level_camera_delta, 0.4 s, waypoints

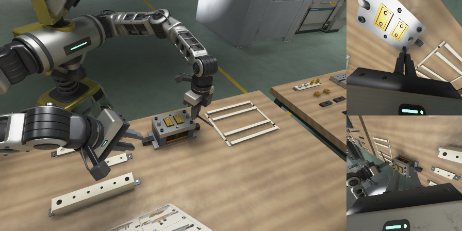R -74 389 290, 56 71 44, -55 71 -44, 28. L 121 481 498, 1 100 0, 69 -1 72, 5. Base. Camera 627, 5 70 71, 100 -8 0

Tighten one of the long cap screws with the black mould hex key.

R500500500 L500516500500504500495 B500500500
